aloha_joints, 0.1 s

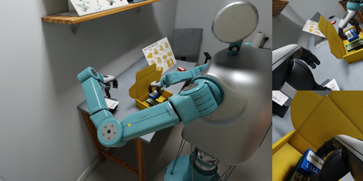R joints 51 11 -74 113 5 -106 78, 430 4 102, 11 -1 -99, 99 -7 11, 50, tips 15 15 125, 21 78 125, 5 80 125. L joints 57 54 -32 90 98 -78 -42, 519 278 242, 7 -16 -98, -41 89 -18, 62, tips 15 -8 125, 21 -86 125, 4 -85 125. Torso joints 337. Base. Camera -75 623 734, 60 -53 -60, -69 -72 -5
[0.998, 0.935, -0.558, 1.572, 1.716, -1.363, -0.726, 0.65, 0.015, -0.008, 0.125, 0.021, -0.086, 0.125, 0.004, -0.085, 0.125, 0.896, 0.191, -1.297, 1.973, 0.081, -1.846, 1.366, 0.52, 0.015, 0.015, 0.125, 0.021, 0.078, 0.125, 0.005, 0.080, 0.125, 0.337, 0.000, 0.000, 0.000]

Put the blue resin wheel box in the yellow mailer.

[0.998, 0.935, -0.558, 1.572, 1.716, -1.363, -0.726, 0.65, 0.015, -0.008, 0.125, 0.021, -0.085, 0.125, 0.004, -0.085, 0.125, 0.896, 0.190, -1.296, 1.973, 0.081, -1.846, 1.365, 0.36, 0.015, 0.036, 0.121, 0.020, 0.067, 0.124, 0.004, 0.071, 0.123, 0.338, 0.000, 0.000, 0.000]
